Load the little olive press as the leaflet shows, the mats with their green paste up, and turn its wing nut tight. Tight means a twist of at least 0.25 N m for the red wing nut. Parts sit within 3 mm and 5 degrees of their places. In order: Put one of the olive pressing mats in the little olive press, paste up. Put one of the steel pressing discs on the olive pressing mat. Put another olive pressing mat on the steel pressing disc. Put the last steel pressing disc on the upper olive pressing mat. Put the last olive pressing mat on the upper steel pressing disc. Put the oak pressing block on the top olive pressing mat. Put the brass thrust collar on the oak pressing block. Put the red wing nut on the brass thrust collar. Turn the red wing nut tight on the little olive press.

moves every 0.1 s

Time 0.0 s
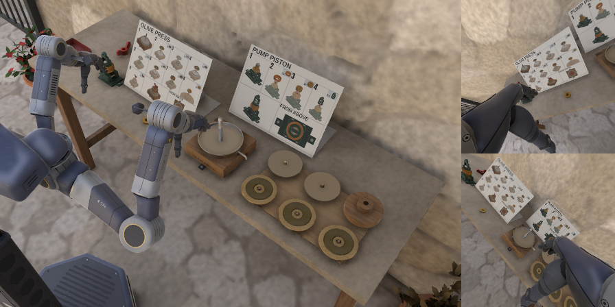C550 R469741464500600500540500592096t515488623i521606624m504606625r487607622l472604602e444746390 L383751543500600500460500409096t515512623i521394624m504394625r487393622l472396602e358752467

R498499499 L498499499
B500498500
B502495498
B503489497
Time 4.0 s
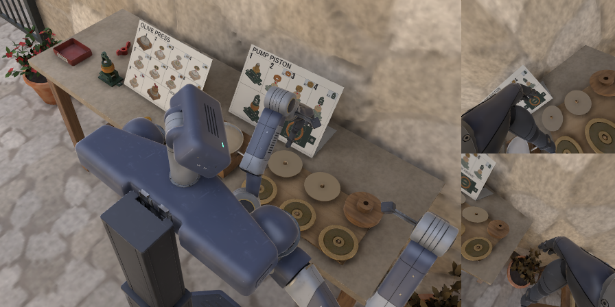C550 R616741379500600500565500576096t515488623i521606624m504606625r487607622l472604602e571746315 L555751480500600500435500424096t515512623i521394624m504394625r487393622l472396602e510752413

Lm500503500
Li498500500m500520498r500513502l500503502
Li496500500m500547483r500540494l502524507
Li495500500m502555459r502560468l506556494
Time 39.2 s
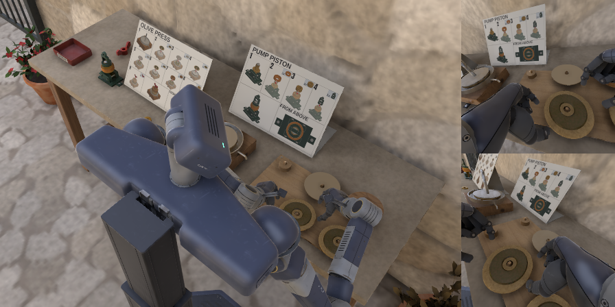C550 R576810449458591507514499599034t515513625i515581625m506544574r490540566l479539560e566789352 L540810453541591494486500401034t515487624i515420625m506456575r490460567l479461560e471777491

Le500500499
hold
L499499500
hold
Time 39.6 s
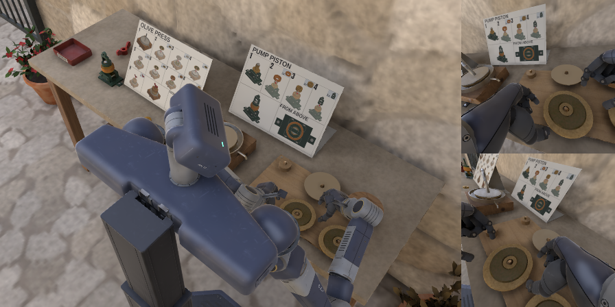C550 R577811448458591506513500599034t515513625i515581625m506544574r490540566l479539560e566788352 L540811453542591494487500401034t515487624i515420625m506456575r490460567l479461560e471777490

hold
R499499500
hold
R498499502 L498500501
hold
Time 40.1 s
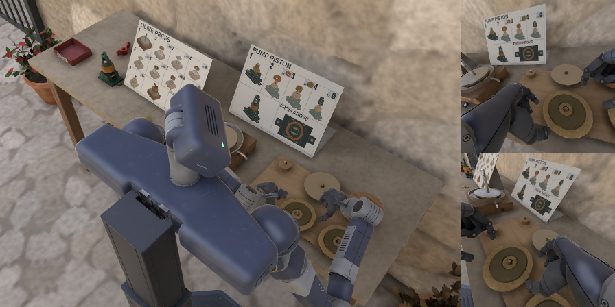C550 R577811448458591506513500599034t515513625i515581625m506544574r490540566l479539560e566788352 L540811453542591494487500401034t515487624i515420625m506456575r490460567l479461560e471777490

L498500501
hold
hold
R499509501t500502500i500497500 L499508501t500497500i500502500
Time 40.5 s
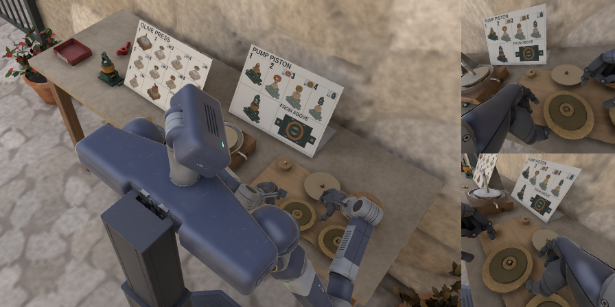C550 R577811448458591506513500599034t515513625i515581625m506544574r490540566l479539560e566788352 L540811453542591494487500401034t515487624i515420625m506456575r490460567l479461560e471777491

R499518503t500504500i500496500 L499517502t500496500i500504500m500500499r500500499l500500499
R499523503t501514498i501487499m500500498r500500498l500500498 L499523502t501487499i501512499m500500497r500500497l500500498
R499525501t500503500i500497500m500500501r499500500l501500500 L499525502t500497500i500503500m500500499r500500499l500500499
R499523500t500512498i501489498m500500498r500500499l500500499 L499523500t501489499i501510499m500500498r500500499l501500499e496503499
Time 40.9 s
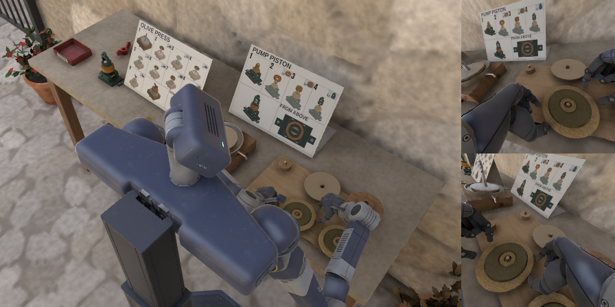C550 R577820450458591506513500599020t516522624i516572625m506544573r490540565l479539559e563791353 L540820454542591494487500401021t516478624i516428625m506456573r490460565l478461559e467780490

R498518500t499495501i499505501m500500501r500500501l500500501 L500518500t499505501i499496501m500500502r500500502l501500501
R495510500 L503510499r500500501
R492503500 L505503499l500500501
R491499501i500502500 L507499498
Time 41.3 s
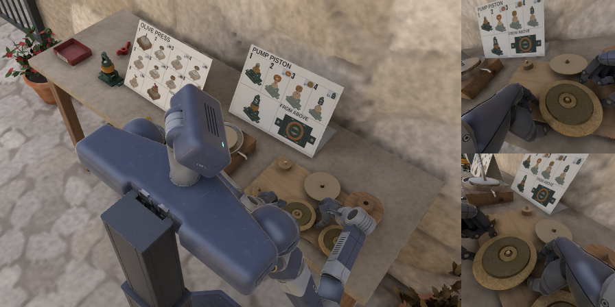C550 R575825450458591506514500599027t515518625i515576626m506544574r490540566l478539560e560793353 L542825454542591494487500401026t515482625i515425626m506456574r490460566l479461559e468780489

R491497501 L506498499
R494492501 L503492500
R495486502 L499485502t501500500
R490481509 L492481509500501500500
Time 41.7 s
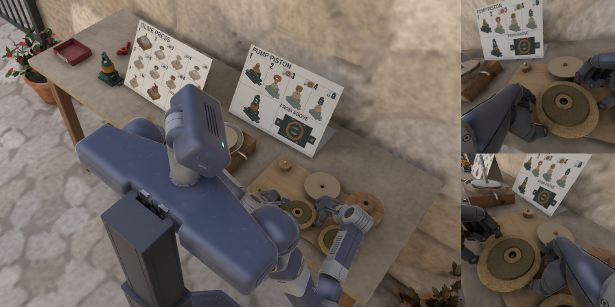C550 R573823450458591506514500599028t514517625i515577626m506544574r490540566l478539560e560793353 L544823454542591494487500401028t514483625i515424626m506456575r490460566l479461560e469780489

R483478517500501500500 L485478518e484489518
R476474525500502500500t502501499 L477474527500502500500i501500499e474483525
R471471530500503500500 L472471533500503500500e463479528
R469469532500503499500i500499499 L470470536500503500500e456477527
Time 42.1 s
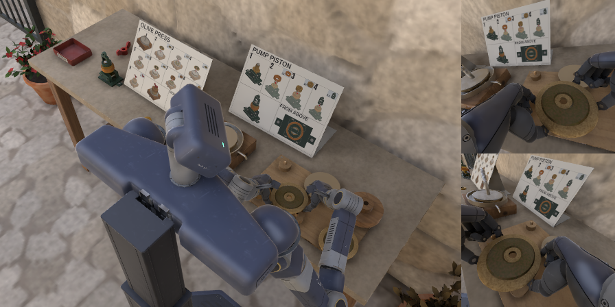C550 R564812460458591506516501599028t515517624i515577626m506544574r490540566l478539560e565791359 L535812465542591493484500401028t515483625i515424625m506456575r490460566l479461560e458773499

R469469532501503499500 L470469536500503500500t501499500e452475523
R469469532501503500500i500499500 L470469535500503500500e448473519
R470469532501503501500 L470469535500503500500e444471513
R470470531501503500500 L470470535500503500500e441470507
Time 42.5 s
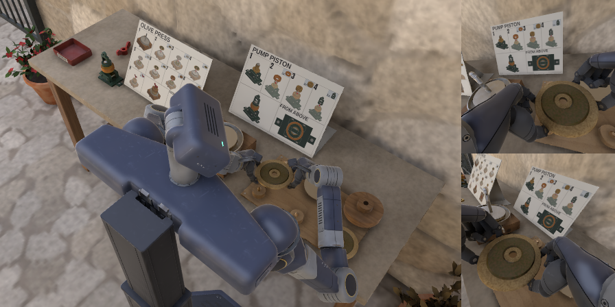C550 R551798474459591508520500598028t515517624i515576625m506544574r490540566l478539560e574785373 L523799480541591491480500402028t515483625i515423625m506456575r490460566l479461560e436762507

R470470531500504500500 L470469535501504500500i500500501e440469499
R469470532500504500500 L470469535501504500500e440470491
R469470532501503500500t502500501i501499500 L471471535500503500500t501500499e442471485
R469474533501503500500 L470474536500503500500e444474477
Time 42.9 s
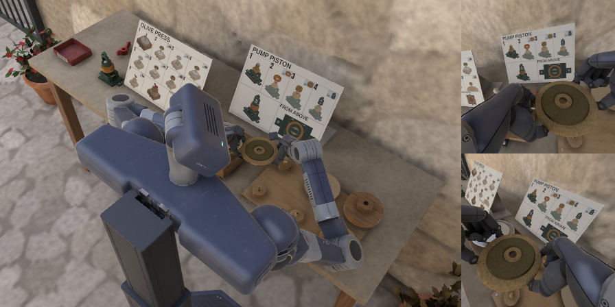C550 R538786489460591510525500597028t515517624i515576625m506544574r490540566l478539560e578776393 L510786496541591489475500403028t515482624i515423626m506456575r490460566l479461560e409749504

R469478534501503500500t501501501 L469478537500503500500i500502500e448477471
R467484536501503500500 L468484539500503500500e454480468
R466490537500504500500 L468490541500503500500t500500501e462486468
R466497538500504500500 L467496542500503500500e471491470
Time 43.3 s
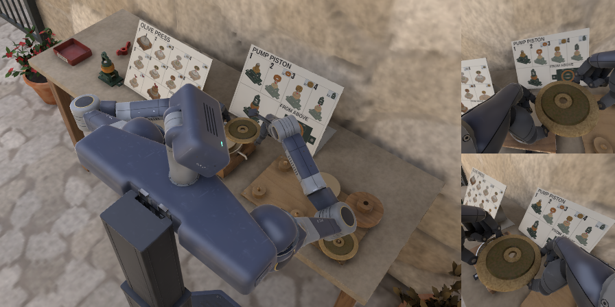C550 R524779505460591512530501596027t516517625i515576625m506544574r490540566l478539560e574767412 L496779514540591487470500404028t516483624i515424626m506456575r490460566l479461560e389740490

R466501538501503500500 L467501541500503500500t499500501e477493474
R467504537501503500500 L468504539500503500500i501501499e485498480
R470504534501503500500t500501499i499500500 L471504536501503500500e489500485
R477503526 L478503528501503500500t500499500
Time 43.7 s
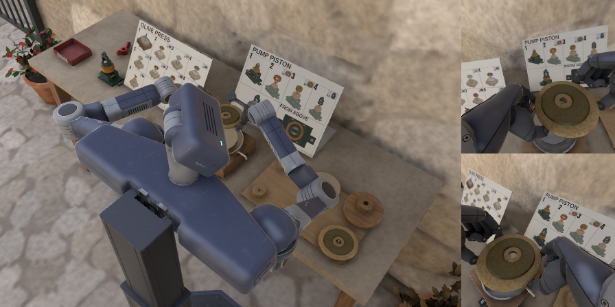C550 R509780522461591513534501594027t515517625i515576625m506544574r490540566l478539560e562761427 L482780532540590486466500406028t515483625i515424625m506456575r490460566l479461560e381739480

R485502517501502500500 L485502518
R494501507 L493501507
hold
L501499498i500500501
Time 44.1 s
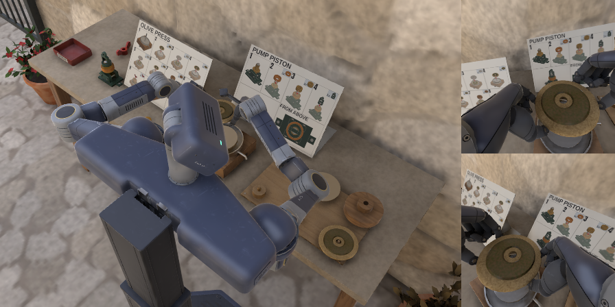C550 R505781527461591515535500594027t515518624i514576625m506544574r490540566l478539560e558759431 L478781537540591485465500406027t515483625i515424625m506456575r490460566l479461560e380739479

Rt500499500
hold
hold
R500499499
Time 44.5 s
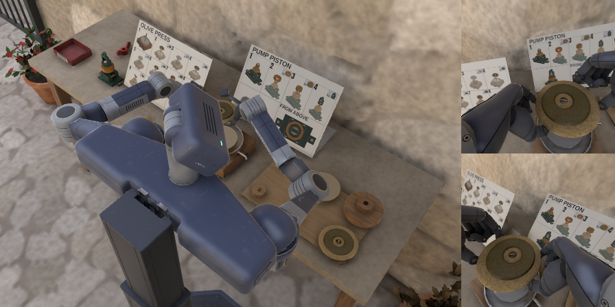C550 R505781527461591515535500594028t515517624i514576625m506544574r490540566l478539560e558759431 L478781537540591485465500406028t515483625i515424626m506456575r490460566l479461560e380739479

hold
L501499497
Rt500501501 L502499496
hold
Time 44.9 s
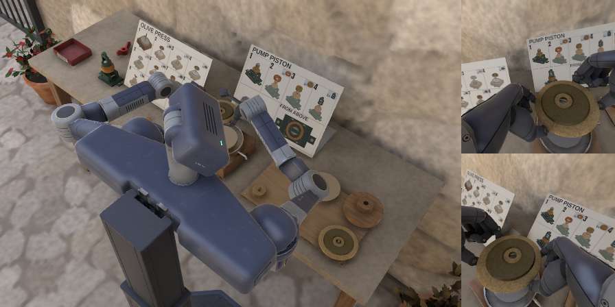C550 R505781527461591515535500594028t515517624i514576625m506544574r490540566l478539560e558759431 L478781537540591485465500406028t515483625i515424626m506456575r490460566l479461560e380739479

hold
hold
R499507499502500501500 L500505498502501500500i500501499
R499515499504500501500 L500512499504501501500
R500518499504500500500t502501499 L500515499504500501500
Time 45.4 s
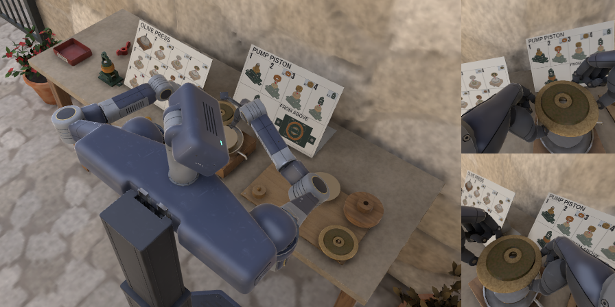C550 R505784527460590517535498594028t514517625i514576625m506544574r490540566l478539560e558762429 L478784537539591487464502407027t515483625i515424625m506456575r490460566l479461560e380741479

R500516499e501508495 L500515498i501500500e500508499
R500516499t502501499i501500500e500505497 L500516498e501507499
R500518499e498506497 L500518499e502509499
R500524499498500500500t501501500e496508497 L500525499499500499500e503514499
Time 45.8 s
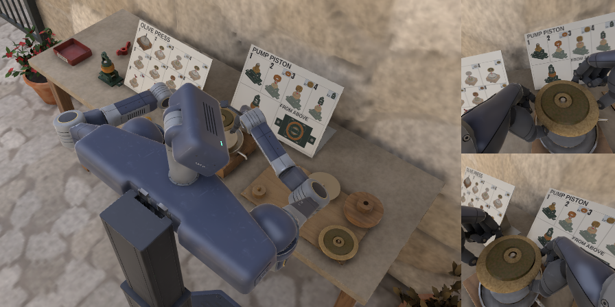C550 R505792527460590519535496593027t515517624i515576625m506544574r490540566l478539560e558765427 L478791537539592489465504407028t515483625i515423625m506456575r490460566l479461560e380745478

R500530498497500500500e495509498 L500532498497500499500
R500529498497500500500 L500530498497500500500
R500524498t501501501 L501525498498500500500
R500518498 L501519498i500501501
